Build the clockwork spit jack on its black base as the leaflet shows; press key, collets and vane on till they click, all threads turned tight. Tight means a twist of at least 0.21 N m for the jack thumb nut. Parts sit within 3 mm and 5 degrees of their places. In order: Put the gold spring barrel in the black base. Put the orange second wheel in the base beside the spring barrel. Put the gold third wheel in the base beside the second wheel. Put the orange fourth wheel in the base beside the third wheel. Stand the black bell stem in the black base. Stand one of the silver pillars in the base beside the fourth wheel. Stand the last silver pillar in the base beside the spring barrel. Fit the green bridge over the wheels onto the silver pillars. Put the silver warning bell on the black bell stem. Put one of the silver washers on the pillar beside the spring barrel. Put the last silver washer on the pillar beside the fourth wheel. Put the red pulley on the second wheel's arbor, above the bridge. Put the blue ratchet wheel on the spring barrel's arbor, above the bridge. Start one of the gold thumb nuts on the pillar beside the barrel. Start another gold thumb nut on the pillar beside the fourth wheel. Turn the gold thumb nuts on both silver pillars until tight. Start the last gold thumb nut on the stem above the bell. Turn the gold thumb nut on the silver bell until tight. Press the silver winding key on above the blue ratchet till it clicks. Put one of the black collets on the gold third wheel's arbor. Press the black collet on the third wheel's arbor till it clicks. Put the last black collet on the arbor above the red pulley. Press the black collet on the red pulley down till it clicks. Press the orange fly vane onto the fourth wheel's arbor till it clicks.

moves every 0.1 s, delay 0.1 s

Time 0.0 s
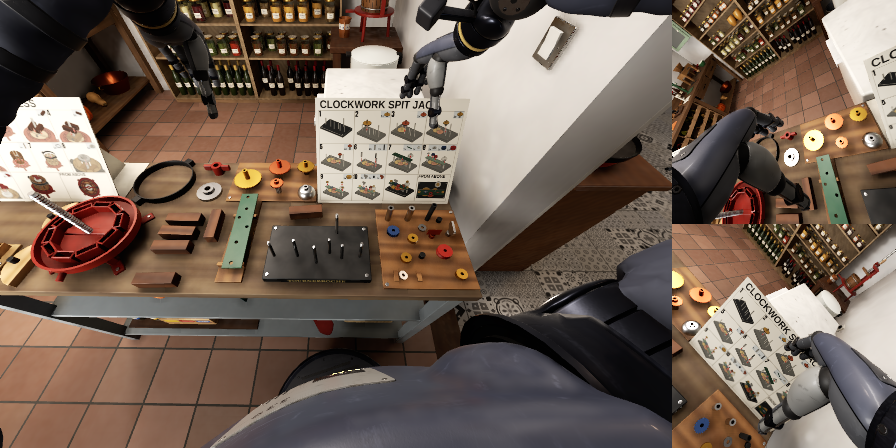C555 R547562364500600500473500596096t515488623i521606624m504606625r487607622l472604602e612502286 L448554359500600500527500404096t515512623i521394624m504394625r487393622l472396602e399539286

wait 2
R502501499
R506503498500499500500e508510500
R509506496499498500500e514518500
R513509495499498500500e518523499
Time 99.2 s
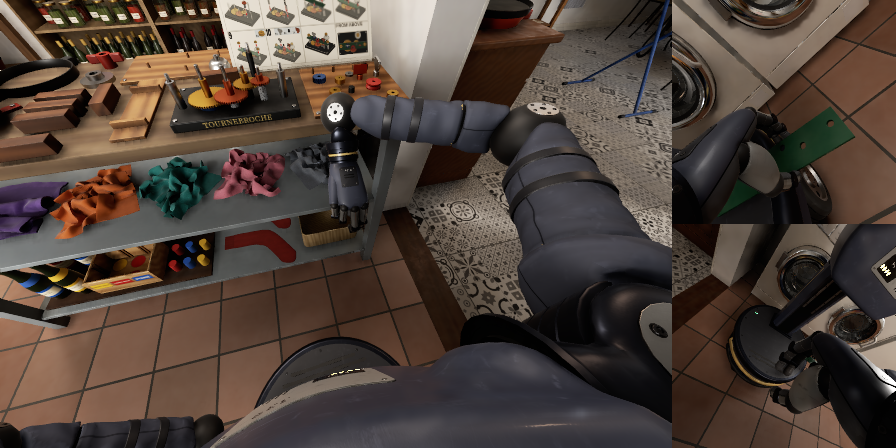C555 R514610329498600499518499402022t515528625i524566625m506565625r490540566l479539560e579556329 L434713202501600498488502599046t515484624i524423625m507423625r490458556l478458551e385605229

L499501501
L500501500
hold
hold
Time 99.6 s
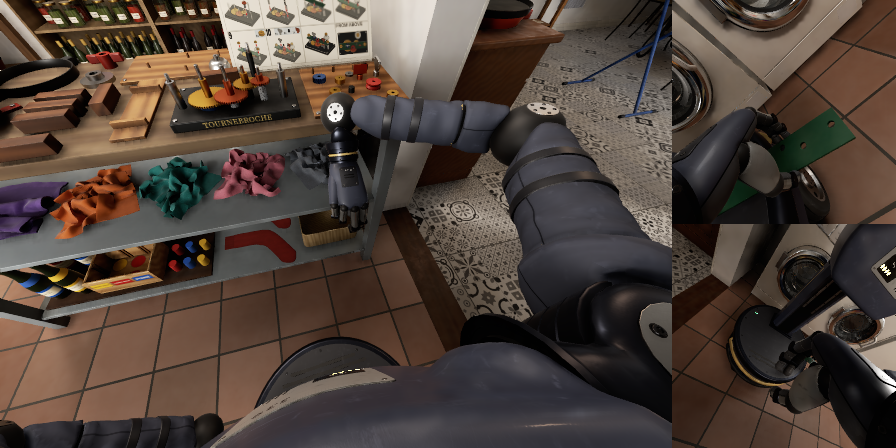C555 R514610329498600499518499402022t515528625i524566625m506565625r490540566l479539560e579556329 L433714202501600498490502599046t515484624i524423625m507423625r490458556l478458551e385605230

hold
L501499500
L501500500
hold
L501500500t503472493i498514497m499514496
Lt501490499i499505500m500505499
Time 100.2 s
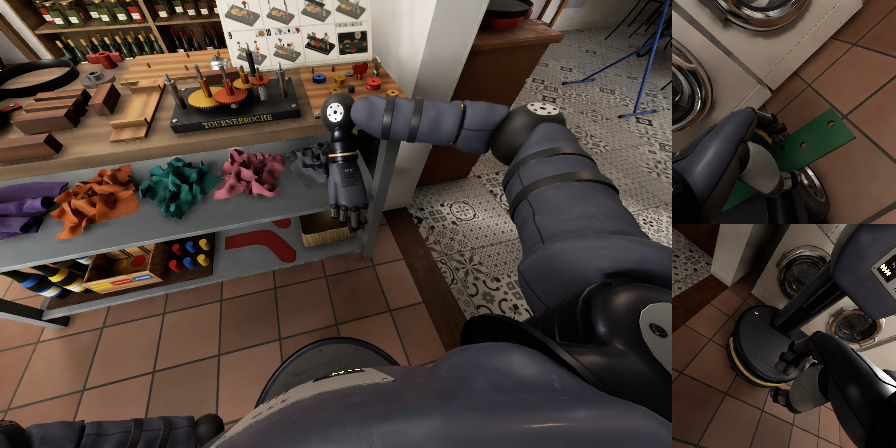C555 R514610329498600499518499402022t515528625i524566625m506565625r490540566l479539560e579556329 L433715202501600498490502599046t515484624i524423625m507423625r490458556l478458551e386605230

Lt500501500i500499500m500499500
L500500501t499502500i500498500m500498500
Lt499503500i500497500m500497500
Lt499504500i500496500m500496500
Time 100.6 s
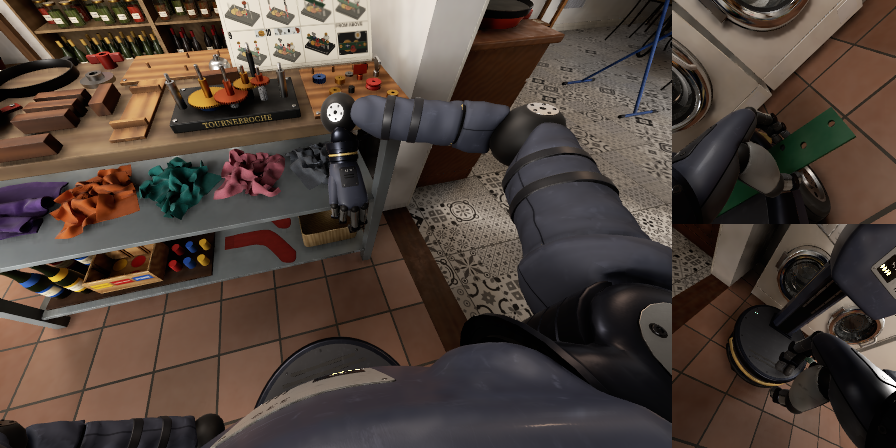C555 R514610329498600499518499402022t515528625i524566625m506565625r490540566l479539560e579556329 L433715202501600498490502599051t516486624i524420626m507420626r490458556l478458551e386605230

Lt500507500i500493500m500493500r500500503l500501504
Lt500505500i500496500m500495500r500501504l500501503
Lt500502500i500499500m500498500r500502507l501502506
Lm500501500r500501504l501501503
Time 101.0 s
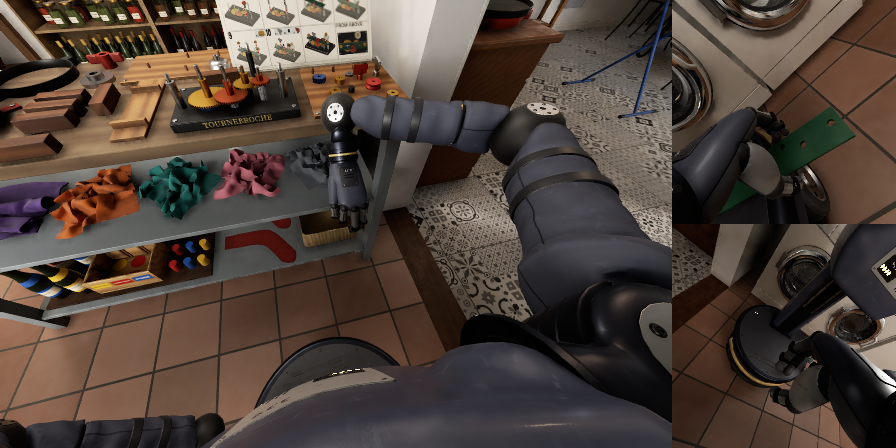C555 R514610329498600499518499402022t515528625i524566625m506565625r490540566l479539560e579556329 L433715202501600498490502599063t515492625i524415626m507414626r490458559l478459554e386605230

L501500500t500499500r500500504l500500503
L504500500r500500502l500500502
L507500500r500500502
L509499501r500500502
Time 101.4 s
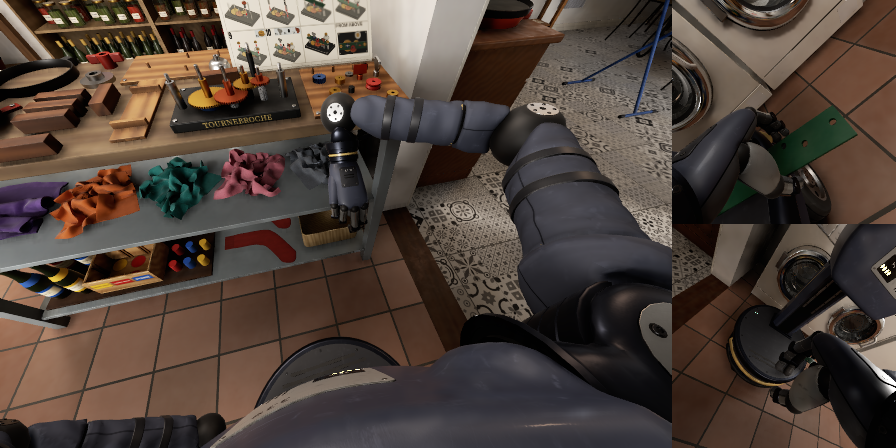C555 R514610329498600499518499402022t515528625i524566625m506565625r490540566l479539560e579556329 L434715202501600498490502599061t515491625i524416626m507415626r490459564l478460558e386606230

L509499501r500500502l501500501
L506500500
Lr500501501
Ll500501501
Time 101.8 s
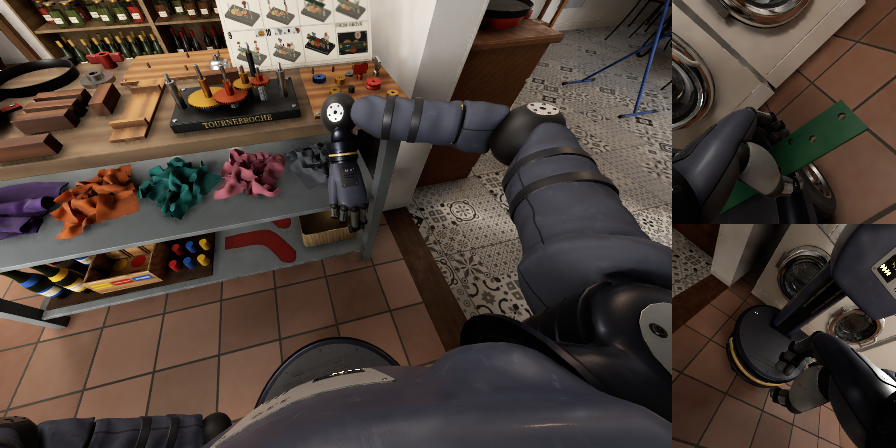C555 R514610329498600499518499402022t515528625i524566625m506565625r490540566l479539560e579556329 L437715202501600498490502599061t515491625i524416626m507415626r490459566l479460559e387607230

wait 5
Lt500495500i500504500m500505500
L500499500
Li500505500m500505500
Lt500496500i500505500m500506500
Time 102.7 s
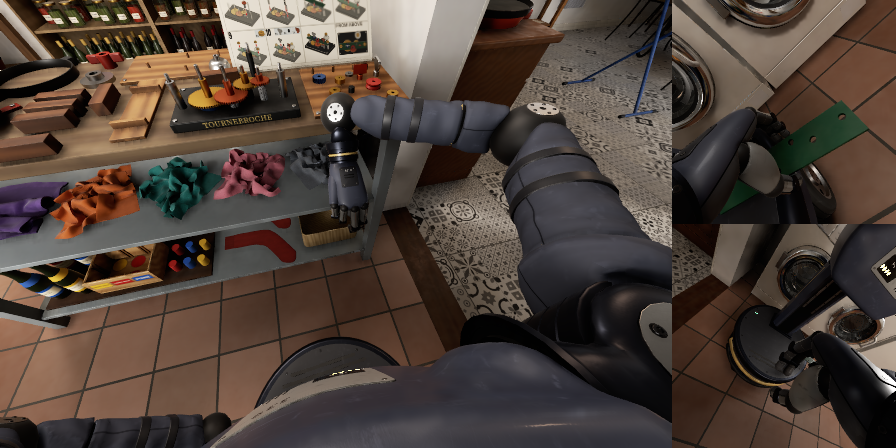C555 R514610329498600499518499402022t515528625i524566625m506565625r490540566l479539560e579556329 L437714202501600498490502599053t515487625i524419626m507419626r490460566l479461560e387607230

Lt500496500i500505500m500506500
Li500501500m500501500
Lt500492499i500504499m499505498r500500499
Lt502474495i499513498m499513496r500500497l501499498
Lt504458487i498522495m499521493
Lt504455484i498524494m499523492r500500497l501500497
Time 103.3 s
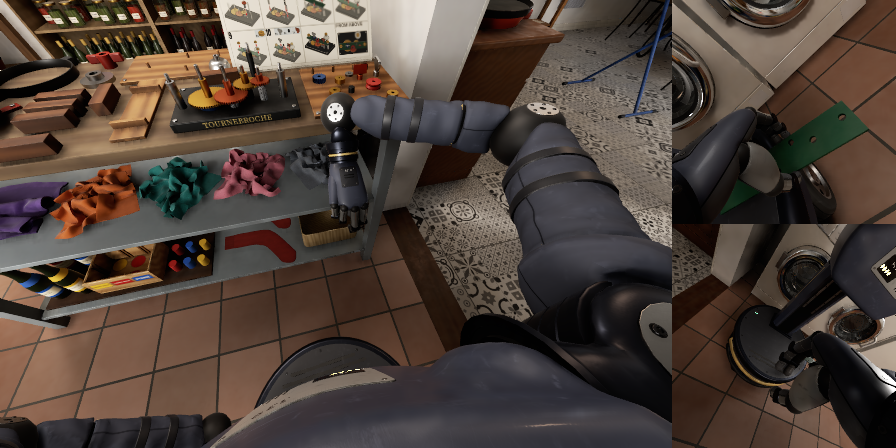C555 R514610329498600499518499402022t515528625i524566625m506565625r490540566l479539560e579556329 L437714202501600498490502599048t515485624i524422625m506422625r490460565l479461559e387607230

Lt504454483i498525494m499525492r500500497l501500497
Lr500500497
Lm500525491r500500497l500500498
Lr500500497l500500498
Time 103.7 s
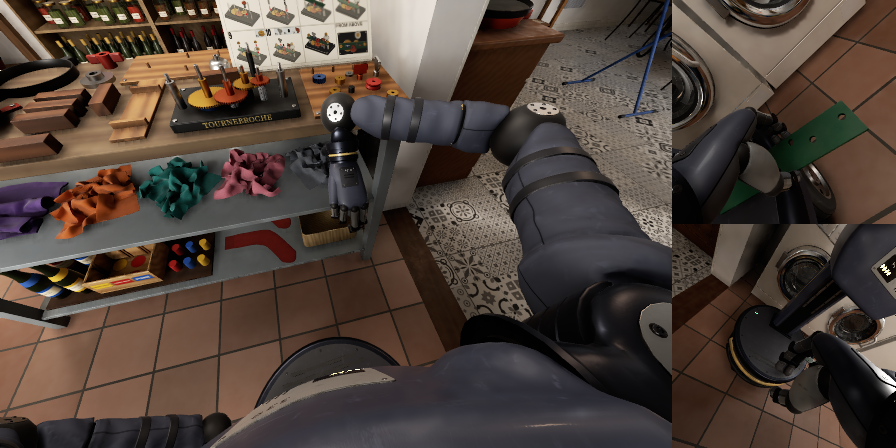C555 R514610329498600499518499402022t515528625i524566625m506565625r490540566l479539560e579556329 L437714202501600498490502599046t515483625i524423625m506423625r490460562l479461556e387607230

hold
Lr500499497l500499498
hold
hold
L500498500t505454482r499499499l500499499
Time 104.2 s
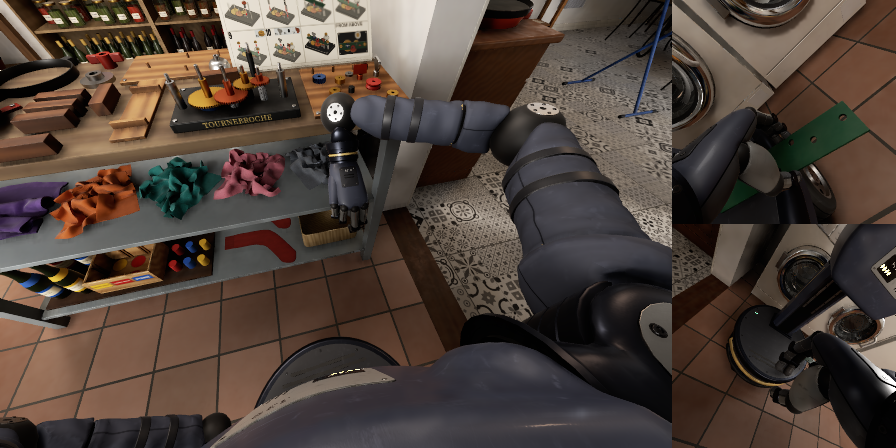C555 R514610329498600499518499402022t515528625i524566625m506565625r490540566l479539560e579556329 L437714202501600498490502599045t515483625i525423625m507423625r490459558l479460553e387607230

L500497500
L500495500
L500493500r500499499l500499499
L500493500
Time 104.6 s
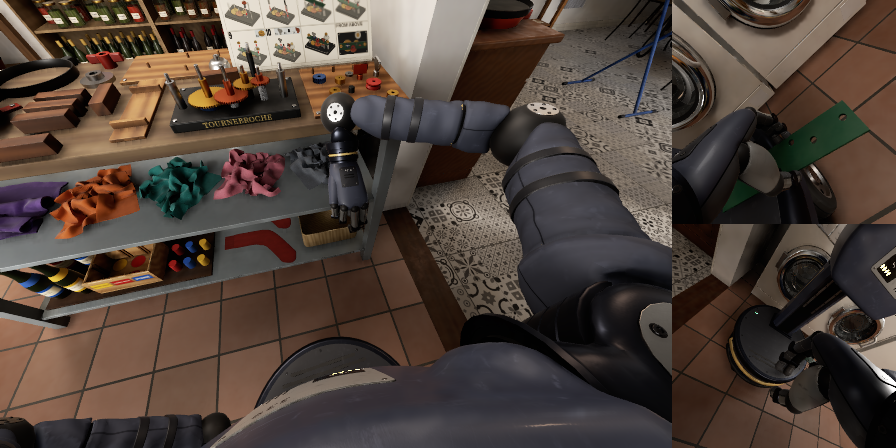C555 R514610329498600499518499402022t515528625i524566625m506565625r490540566l479539560e579556329 L437713202501600498490502599045t515483625i525423625m507423625r490459557l478459552e387606230

L500494500
L500495500
hold
hold
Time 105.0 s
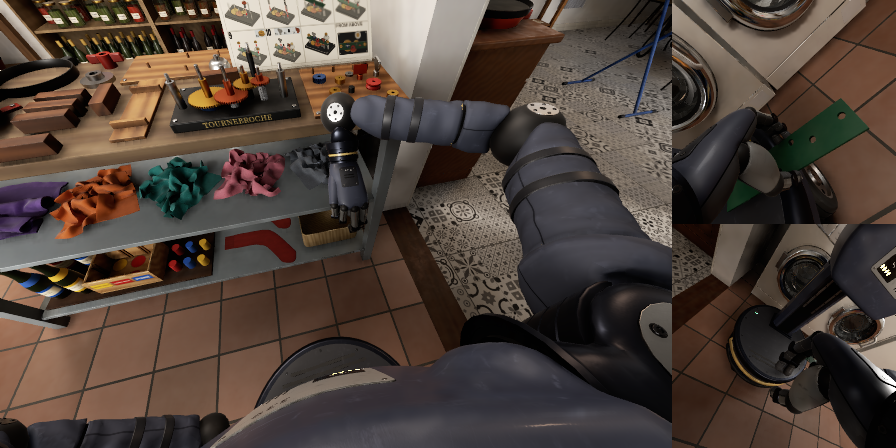C555 R514610329498600499518499402022t515528625i524566625m506565625r490540566l479539560e579556329 L437711202501600498490502599045t515483625i525423625m507423625r490458556l478458551e386605230

hold
L500495500
L500492500
L500490500
L500490500
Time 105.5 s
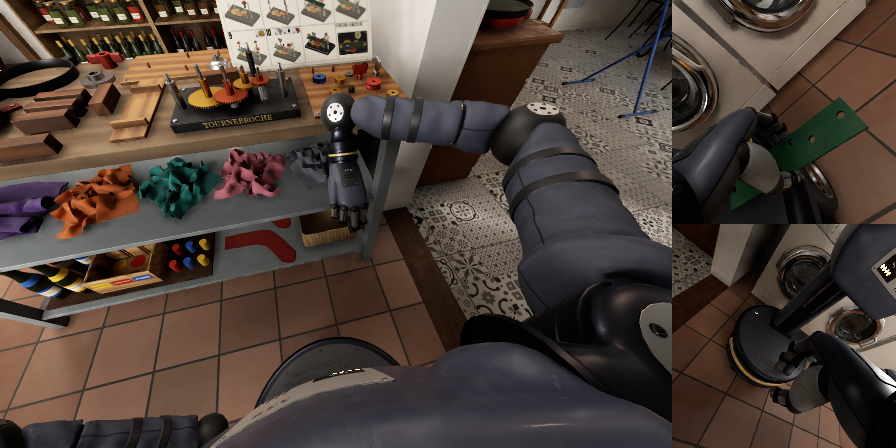C555 R514610329498600499518499402022t515528625i524566625m506565625r490540566l479539560e579556329 L437710202501600498490502599045t515483625i525423625m507423626r490458556l478458551e385604230

hold
hold
hold
L500501500
R500502499 L500504500500501500500
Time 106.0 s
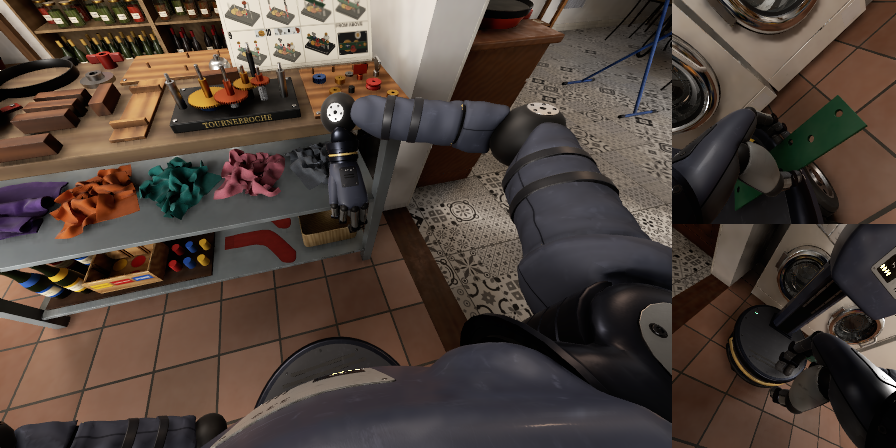C555 R514610329498600499518499402022t515528625i524566625m506565625r490540566l479539560e579556329 L437708202500600498490502599045t515483625i525423625m507423626r490458556l478458551e384603230

R496511492500502502500 L499505500
R491521484500504504500 L499505500
R486531476500506507500e504516497 L499505500
R483538471500507508500 L499506500
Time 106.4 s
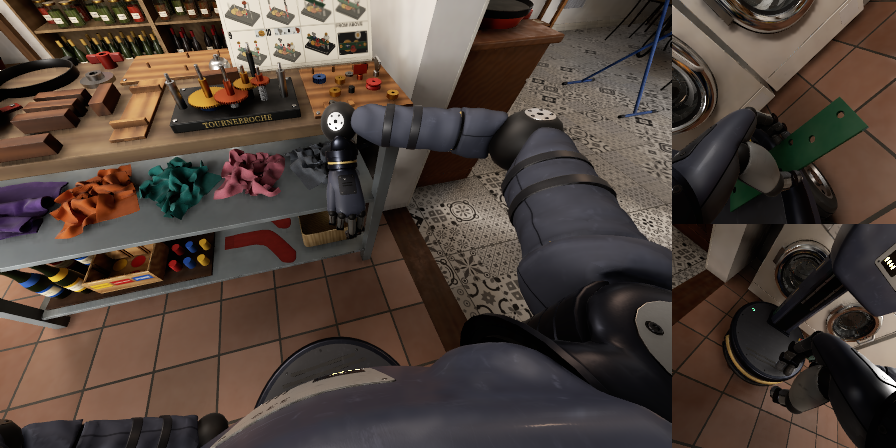C555 R512614326496600499516500401022t515528625i524566625m506565625r490540566l479539560e580559329 L436710202500600498491502600045t515483625i525423625m507423625r490458556l478458551e385605230

R482541468500507509500 L499506500t506454482r500499500
R482541468500508509500 L499505501500501501500
R482541468500508509500 L499503503
R482541468500507509500e501525492 L499501504500502500500
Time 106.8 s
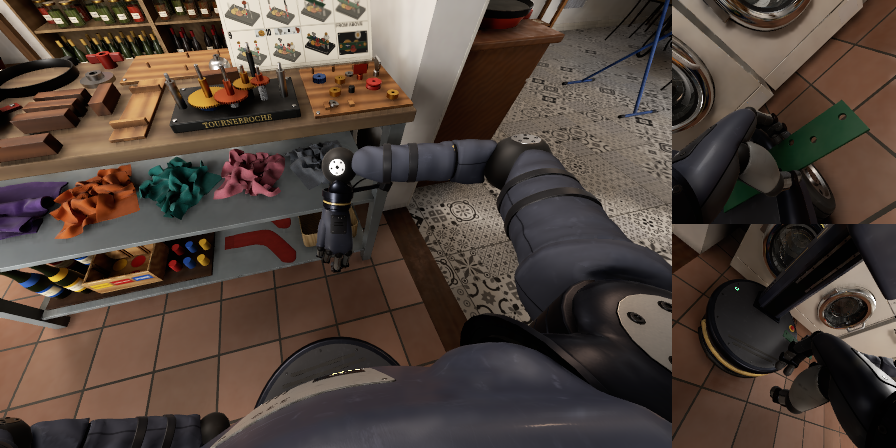C555 R503631313484599501505501400022t515528625i524566625m506565625r490540566l479539560e582570326 L436713202500600498491502600045t516483625i525423625m508423625r490457556l478458551e387606230

R482541468500507509500e499524492 L499499507500503500500
R482541468500508509500 L498499509499503500500
R482542468500508509500 L498499511500504500500
R482541468501507509500 L498499513500505500500
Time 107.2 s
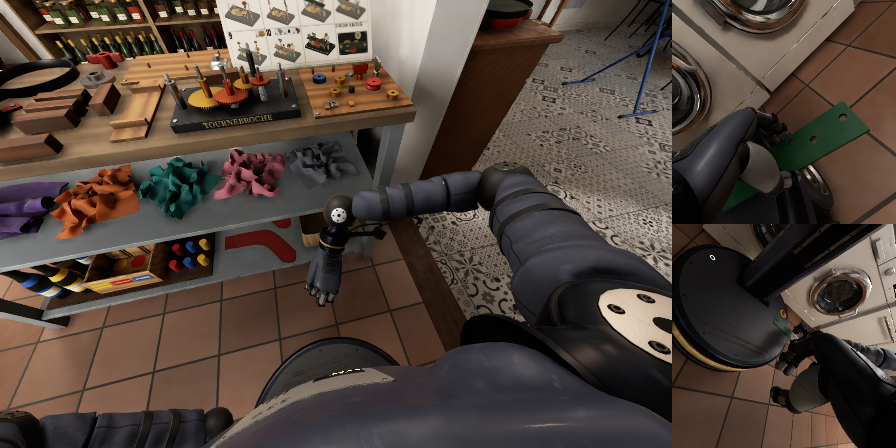C555 R495649300472596503493502400022t515528625i524566625m506565625r490540566l479539560e582581323 L435714205500600497495503600045t516483625i525423625m508423625r490457556l478458551e388607232

R482540467501508509500 L498499513500505500500
R482538465500508509500 L498499515500505500500
R482536462500506507500 L498499515500506501500
R482534460500503504500 L499499514500506501500e505501514
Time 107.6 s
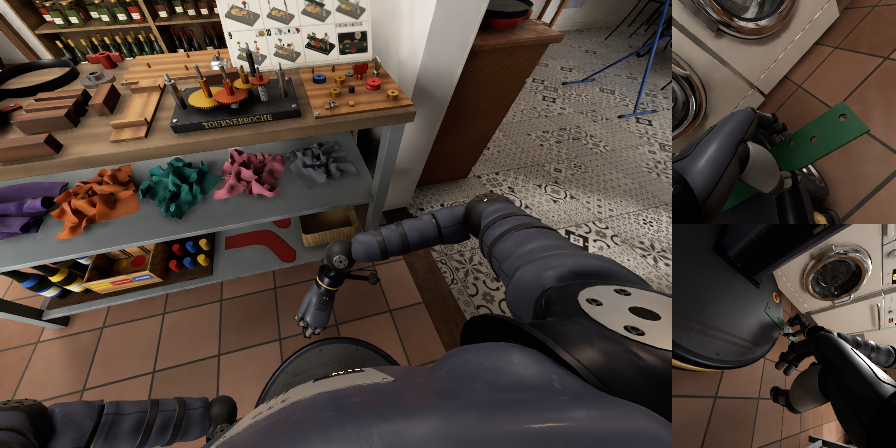C555 R486667285460591508482501402022t515528625i524566625m506565625r490540566l479539560e580595316 L435714211500600498503502600045t516483625i525423625m508423625r490457556l478458551e389607236

R482531458500501502500 L499499513500505500500
R483528456 L499499513500504500500
R483526454 L500499511500504500500
R483524453 L500499509500503500500
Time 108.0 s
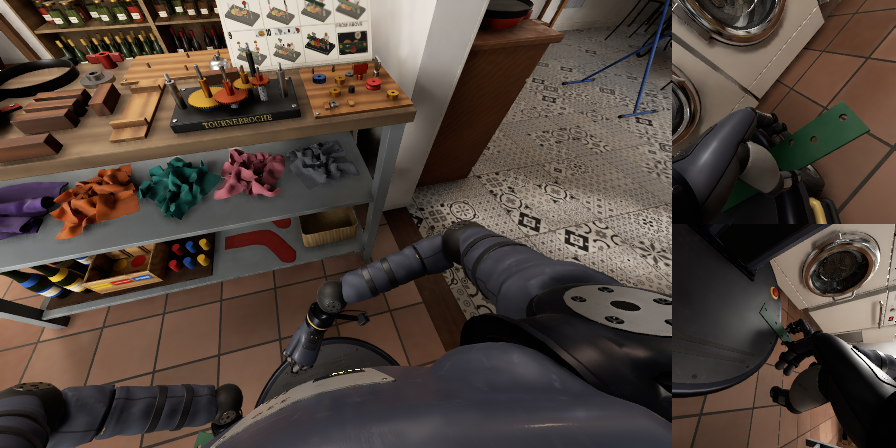C555 R478680267457590509479500402022t515528625i524566625m506565625r490540566l479539560e571608308 L434714217499600498511502599045t516483625i525423625m508423625r490457556l478458551e390607241

R483523453 L500499506500502500500
R483523453 L500499504500502500500
R484524453
R484524453 L500499501
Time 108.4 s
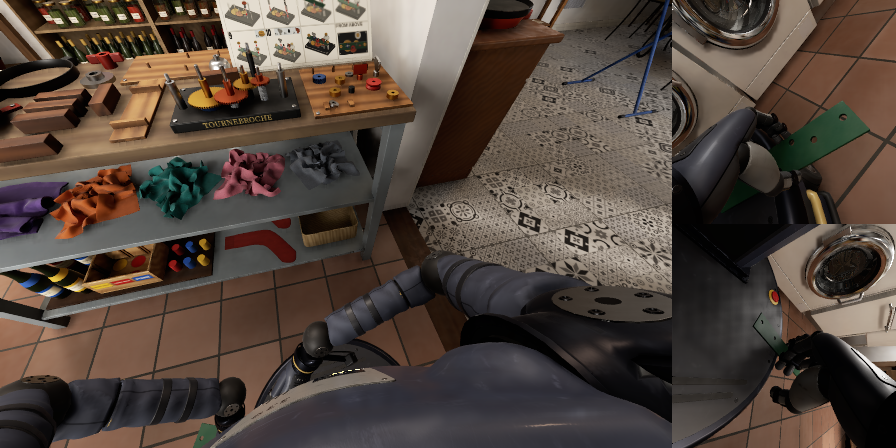C555 R470691247457590509479500402022t515528625i524566625m506565625r490540566l479539560e560619297 L434714220500600498515502599045t516483625i525423625m508423625r490457556l478458551e391607243

R484523454
R484522456
R487518464
R491512474
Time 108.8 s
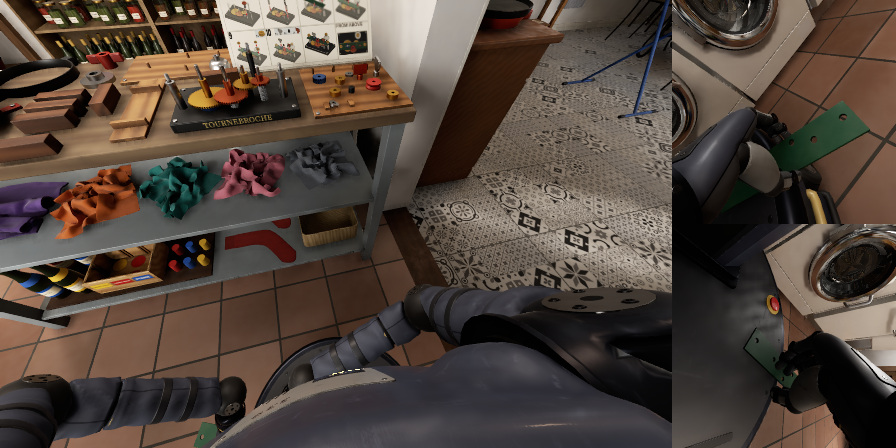C555 R463701227457590509479500402022t515528625i524566625m506565625r490540566l479539560e550627281 L434714220500600498516502599045t516483625i525423625m508423625r490457556l478458551e391607243

R496506486
hold
hold
hold
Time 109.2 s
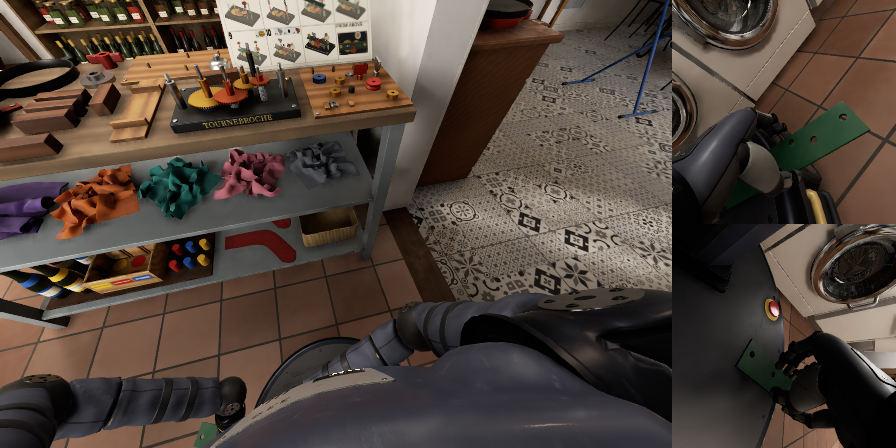C555 R460705220457590509479500402022t515528625i524566625m506565625r490540566l479539560e547629274 L434714220499600498516502599045t516483625i525423625m508423625r490457556l478458551e391607243

hold
R500505500
R499509500
R499510500
R500510500
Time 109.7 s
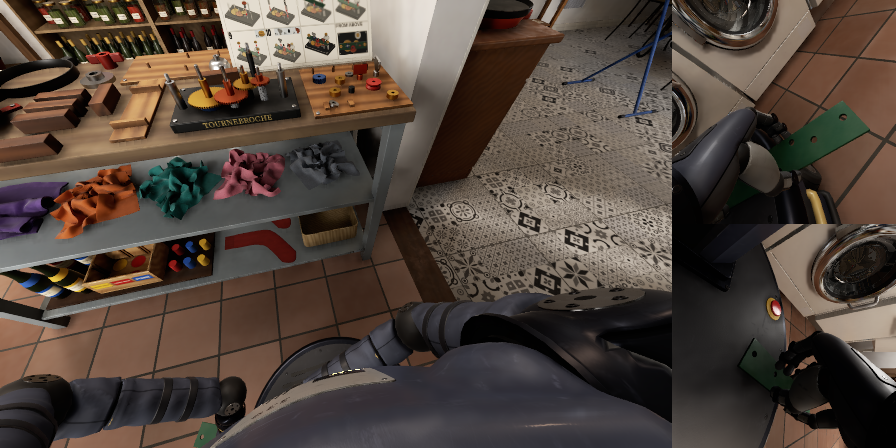C555 R460707220457590509479500402022t515528625i524566625m506565625r490540566l479539560e546629274 L434714220499600498516502599045t516483625i525423625m508423625r490457556l478458551e391607243

R500508500 L498498500
R500505500 L495498501
R500504500 L493499501
L492499501
